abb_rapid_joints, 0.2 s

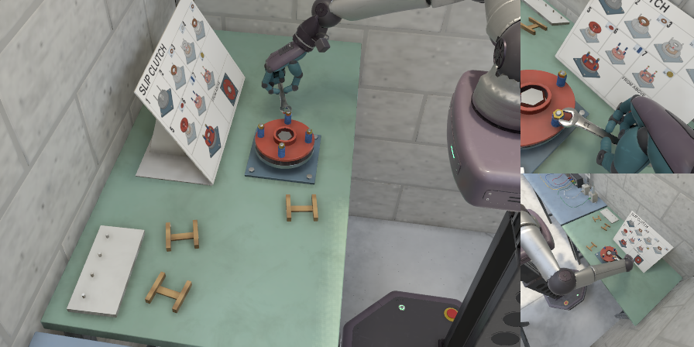R joints 85 98 67 72 -57 40 -44, 501 -331 946, -5 15 -99, 97 25 -1, 2, tips 18 35 107, 18 58 108, 6 45 63, -10 43 56, -22 42 51. Torso joints 929. Base. Camera 360 815 1875, 12 -68 -73, -99 -17 0
MoveAbsJ [85.0,98.3,67.3,72.5,-57.0,40.0,-43.9], vmax, fine, tool0;
g_MoveTo 1.9;
Set_thumb [17.6,34.5,106.6];
Set_index [18.4,57.8,108.4];
Set_middle [6.1,45.0,63.3];
Set_ring [-9.8,42.9,56.3];
Set_little [-22.0,41.7,50.8];
Set_torso [928.9];
Set_base [0.0,0.0,0.0];

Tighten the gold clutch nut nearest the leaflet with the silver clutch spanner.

MoveAbsJ [85.1,98.2,67.2,73.0,-57.1,39.6,-43.8], vmax, fine, tool0;
g_MoveTo 0.0;
Set_thumb [18.3,41.6,103.2];
Set_index [19.6,51.2,105.1];
Set_middle [6.1,45.0,63.6];
Set_ring [-9.9,43.0,56.6];
Set_little [-21.4,41.9,51.5];
